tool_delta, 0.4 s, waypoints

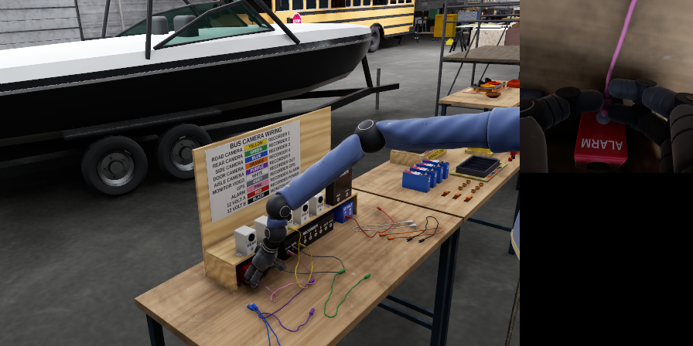R -62 990 1459, -31 92 24, -61 0 -79, 4, tips 0 -14 157, 15 11 159, -15 12 160. Base. Camera 1012, -2 35 94, 100 5 0

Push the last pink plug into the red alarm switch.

R500500499499501500496t500512493i500489495m500488494 B500500500
